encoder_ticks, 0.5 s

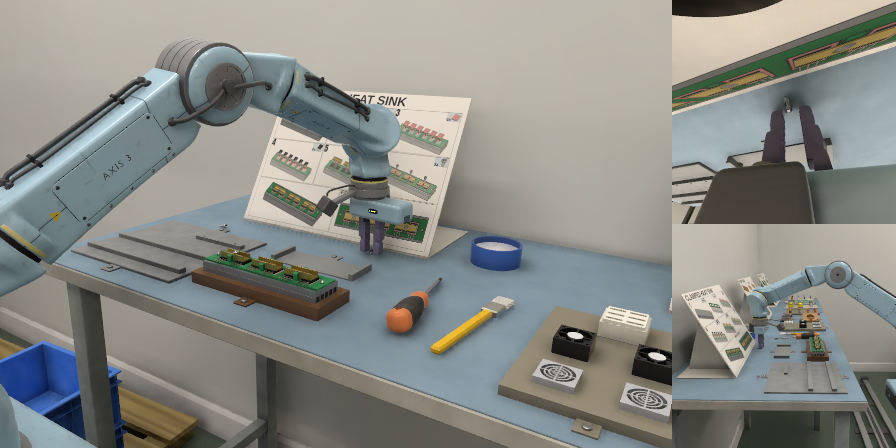R joints 17 50 6 64 -27 79 -28, 686 -163 13, 1 0 -100, -10 -100 0, 16. Torso joints 356. Base. Camera -156 -639 335, 81 52 -28, 54 -84 2
2246,2611,2116,2774,1736,2942,1727,16,356,0,0,2048

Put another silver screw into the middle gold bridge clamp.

2247,2613,2117,2776,1736,2938,1724,8,356,0,0,2048
